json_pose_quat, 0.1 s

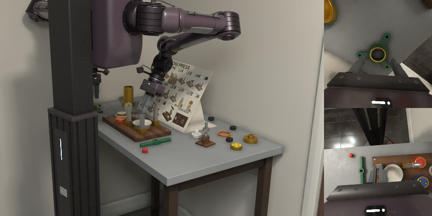R 204 -49 127, -43 9 -90, 22 98 0, 7. L 300 433 61, 0 0 -100, -95 -31 0, 76. Base. Camera -944 -1235 630, 70 66 -29, 69 -72 2
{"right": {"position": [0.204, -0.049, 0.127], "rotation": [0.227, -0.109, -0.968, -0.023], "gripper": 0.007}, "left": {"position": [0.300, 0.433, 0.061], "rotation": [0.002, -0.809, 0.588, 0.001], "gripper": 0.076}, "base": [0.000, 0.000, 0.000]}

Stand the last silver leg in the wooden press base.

{"right": {"position": [0.204, -0.049, 0.124], "gripper": 0.000}}
